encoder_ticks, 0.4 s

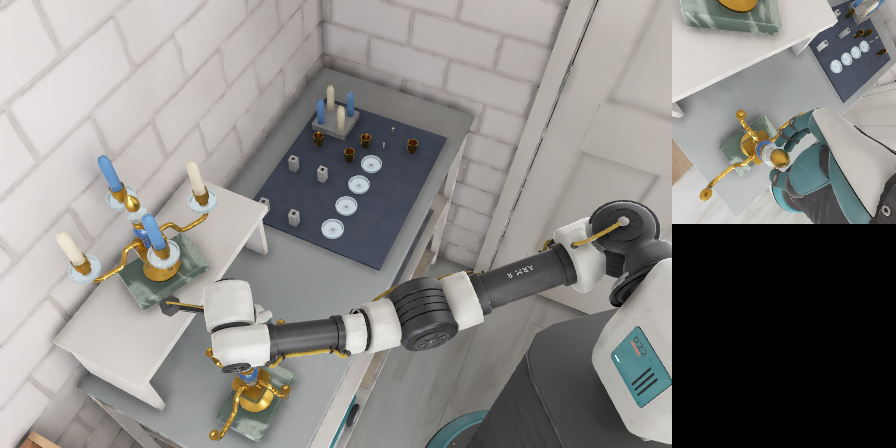R joints 68 0 37 -13 -109 106, 636 -266 252, 14 39 -91, -31 -86 -41, 30, tips 13 24 124, 24 68 125, 6 69 125, -10 42 56, -22 41 51. Torso joints 458. Base. Camera 565 196 1272, -14 -56 -82, -97 25 -1
2817,2051,2474,1903,810,3253,30,13,24,124,24,68,125,6,69,125,-10,42,56,-22,41,51,458,0,0,2048

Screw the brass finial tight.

2787,2066,2540,1929,895,2686,32,15,24,124,24,70,125,6,70,125,-10,41,62,-22,40,56,458,0,0,2048
